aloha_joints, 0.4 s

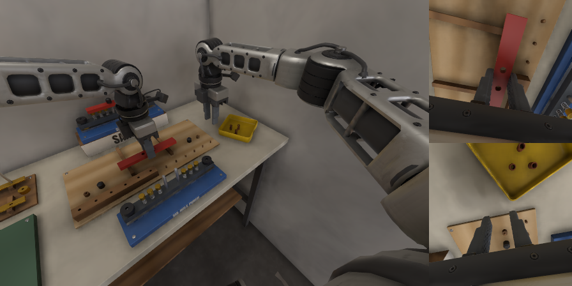R joints 92 25 -93 57 -87 89 -78, 584 -199 59, 0 0 -100, -94 -33 0, 30. L joints 105 8 -114 72 -69 75 -13, 506 21 48, 0 0 -100, -94 -33 0, 23. Torso joints 313. Base. Camera 118 -31 385, 70 -27 -67, -36 -93 0
[1.828, 0.142, -1.992, 1.252, -1.200, 1.302, -0.229, 0.21, 1.612, 0.442, -1.623, 0.988, -1.521, 1.562, -1.365, 0.27, 0.313, 0.000, 0.000, 0.000]

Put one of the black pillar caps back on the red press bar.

[1.963, 0.174, -1.932, 1.535, -1.163, 1.318, 0.004, 0.00, 1.600, 0.374, -1.622, 1.056, -1.527, 1.549, -1.230, 0.27, 0.313, 0.000, 0.000, 0.000]
